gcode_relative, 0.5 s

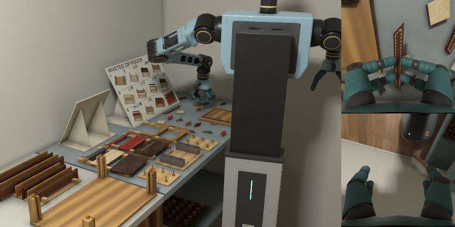R 304 -275 195, 0 0 -100, 0 100 0, 112, tips 19 -66 131, 19 66 131, -19 66 131, -19 -66 131. L 404 308 35, 1 1 -100, 27 96 1, 5, tips 19 11 109, 19 -11 109, -19 -11 109, -19 11 109. Base. Camera -1571 -73 739, 90 25 -35, 27 -96 0

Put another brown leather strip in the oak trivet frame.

T1 G91 G1 X-0.1 Y-0.3 Z-0.1
T2 G91 G1 X-41.7 Y-37.9 Z-16.5 A-0.2 B-0.1 C0.0 S0.0
